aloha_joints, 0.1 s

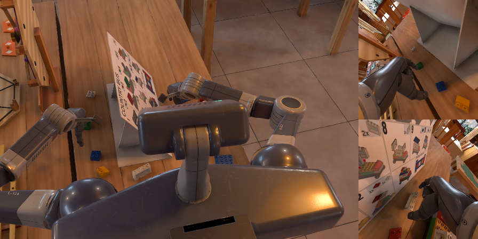R joints 28 76 -89 77 51 -59 44, 620 -82 57, 1 0 -100, 97 23 1, 55, tips 15 -1 124, 15 94 125, 6 44 74, -10 40 66, -21 39 59. L joints 66 90 -95 103 68 -53 35, 523 259 112, 0 0 -100, -98 18 0, 48, tips 15 -3 124, 15 -90 125, 6 -43 74, -10 -40 66, -21 -39 59. Torso joints 485. Base. Camera -319 101 1129, 63 -13 -77, -21 -98 0
[1.143, 1.564, -1.660, 1.800, 1.184, -0.926, 0.616, 0.50, 0.015, -0.003, 0.124, 0.015, -0.090, 0.125, 0.006, -0.043, 0.074, -0.010, -0.040, 0.066, -0.021, -0.039, 0.059, 0.485, 1.322, -1.552, 1.343, 0.890, -1.022, 0.763, 0.57, 0.015, -0.001, 0.124, 0.015, 0.094, 0.125, 0.006, 0.044, 0.074, -0.010, 0.040, 0.066, -0.021, 0.039, 0.059, 0.485, 0.000, 0.000, 0.000]

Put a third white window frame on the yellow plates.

[1.143, 1.563, -1.662, 1.800, 1.182, -0.925, 0.617, 0.51, 0.015, -0.003, 0.124, 0.015, -0.090, 0.125, 0.006, -0.043, 0.073, -0.010, -0.040, 0.065, -0.020, -0.039, 0.059, 0.484, 1.290, -1.596, 1.323, 0.859, -0.973, 0.785, 0.38, 0.015, 0.012, 0.124, 0.015, 0.080, 0.125, 0.006, 0.044, 0.074, -0.010, 0.040, 0.066, -0.021, 0.039, 0.059, 0.486, 0.000, 0.000, 0.000]
